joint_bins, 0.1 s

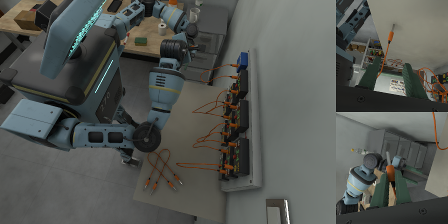R joints 93 -6 -59 88 68 -68 70, 411 240 392, 21 80 -56, 42 -60 -68, 12. L joints 99 78 -103 98 139 -74 87, 374 342 162, -13 -74 -66, 99 -17 0, 41. Torso joints 511. Base. Camera 449 -366 896, -10 46 -88, 98 22 0

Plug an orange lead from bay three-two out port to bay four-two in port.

132 125 135 124 126 128 138 0 127 126 129 138 125 137 137 94 128 128 128 128
